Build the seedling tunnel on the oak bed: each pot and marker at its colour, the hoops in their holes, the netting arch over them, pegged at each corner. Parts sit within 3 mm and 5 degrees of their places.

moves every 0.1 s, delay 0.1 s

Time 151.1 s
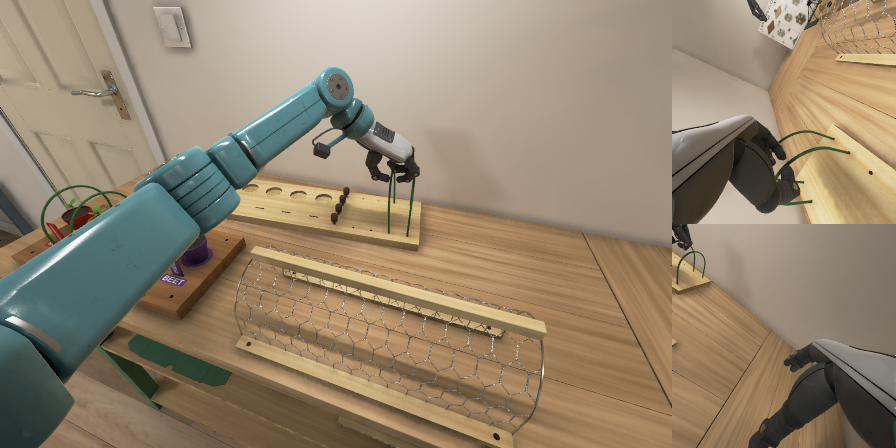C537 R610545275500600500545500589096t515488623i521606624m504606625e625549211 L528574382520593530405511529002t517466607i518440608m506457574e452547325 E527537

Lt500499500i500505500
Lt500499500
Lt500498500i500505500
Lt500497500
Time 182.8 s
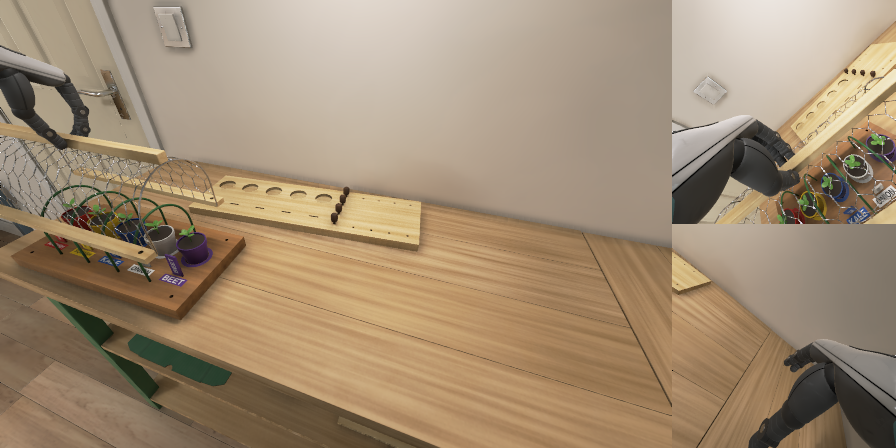C537 R610545275500600500545500589096t515488623i521606624m504606625e625549211 L394541357500600501469501405011t515467624i524442626m507441625e375541282 E527537

L500500500
hold
hold
hold
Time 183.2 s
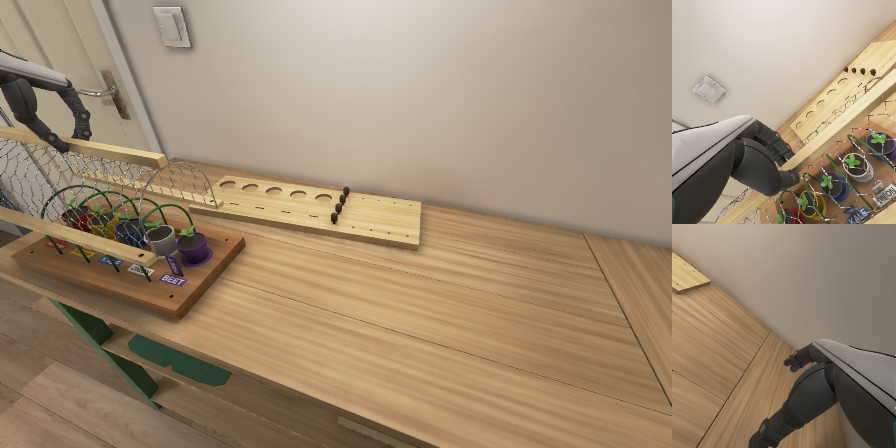C537 R610545275500600500545500589096t515488623i521606624m504606625e625549211 L394542357500600501469501405011t515467624i524442626m507441625e374541281 E527537

L501505500500499500500e499504499
L502511500500498500500e497506496
L502516500500498501500e496507493
L501517500e496507491
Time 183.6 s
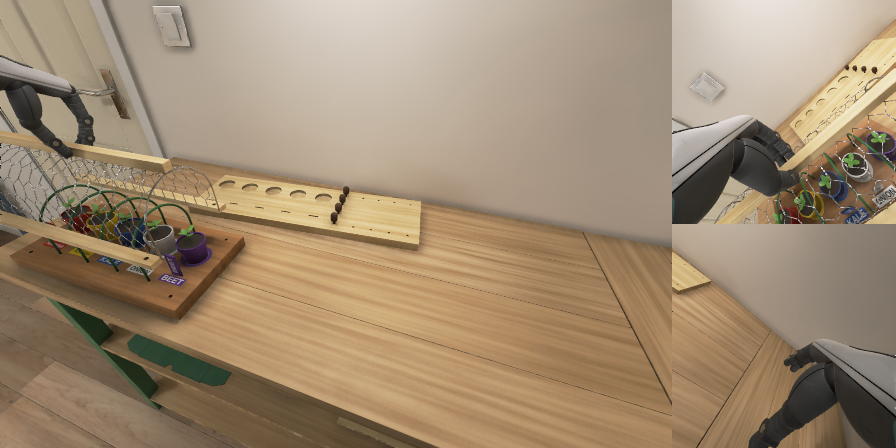C537 R610545275500600500545500589096t515488623i521606624m504606625e624549211 L394545357500600501471501404011t515467624i524442626m507441625e374543280 E527537

L501520500500499500500e496507490
L500521500e495507489
L500521500e495506490
L500520500e497506490
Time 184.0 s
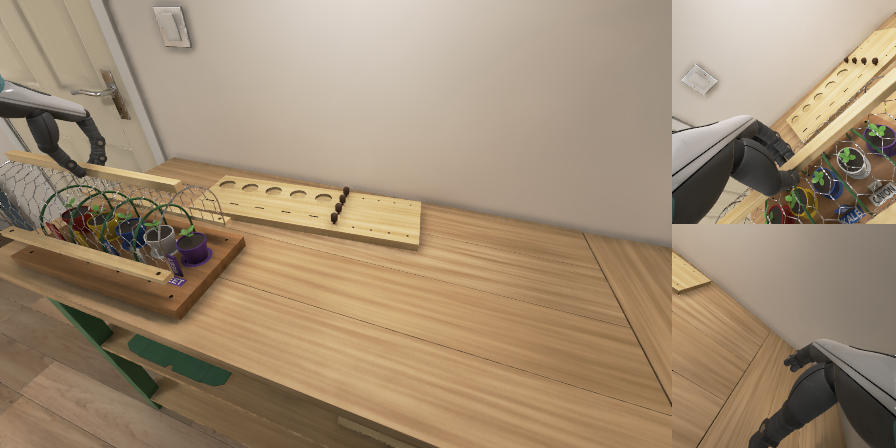C537 R610545275500600500545500589096t515488623i521606624m504606625e624549211 L394554357499600501472501404011t515467624i524442626m507441625e372546276 E527537

L500518500t504479492i498509497e497505492
L500514500e497504494
L500507499e499502495
Le499500499
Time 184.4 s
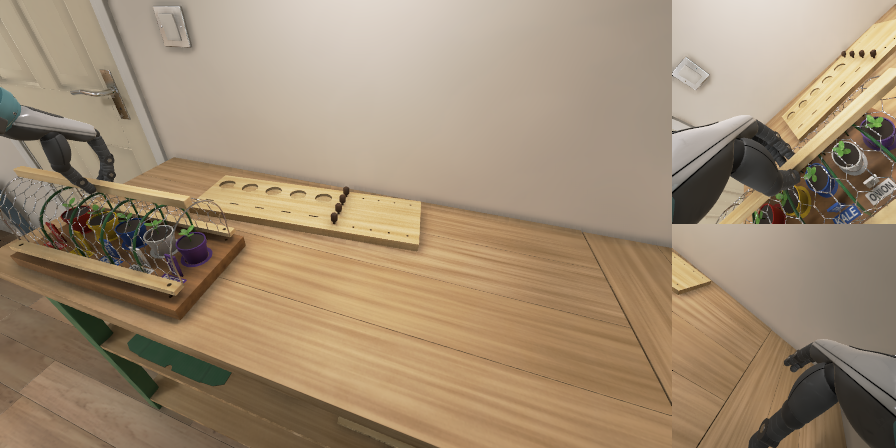C537 R610545275500600500545500589096t515488623i521606624m504606625e624549211 L394561357499600501472501404011t516467624i524441626m507441625e371547273 E527537

hold
hold
hold
L500502500500502500500
L500504500500503500500
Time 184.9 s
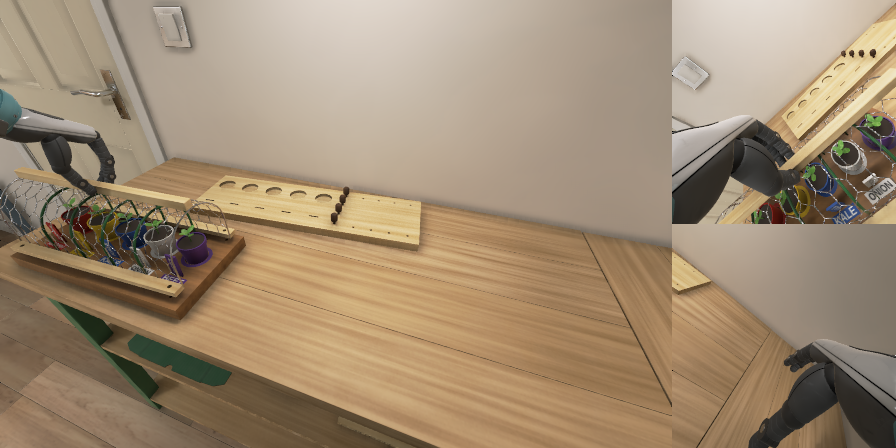C537 R610545275500600500545500589096t515488623i521606624m504606625e625549211 L394561357500600501471501404011t516467624i524441626m507441625e371548272 E527537

L500505500
L500504500
L500503500
L500502500
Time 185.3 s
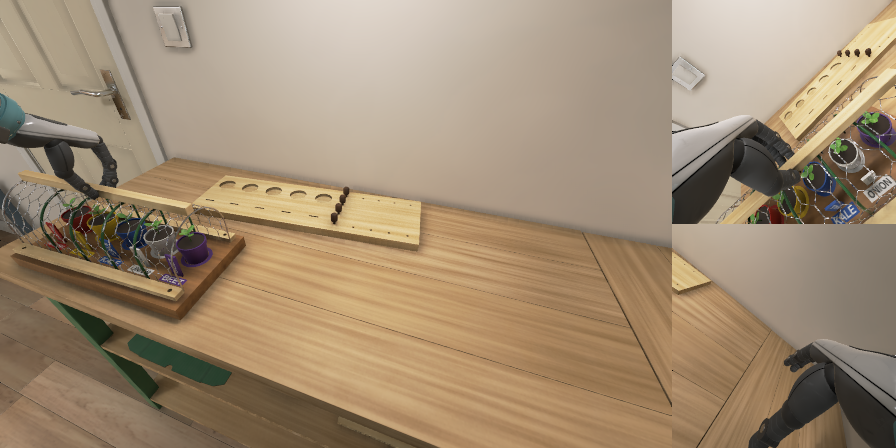C537 R610545275500600500545500589096t515488623i521606624m504606625e624549211 L394564357500600501469501405011t516467624i524441626m507441625e371548272 E527537

L500502500
Lt501480492i498510496
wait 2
L500498500500501500500
L500496499501502500500
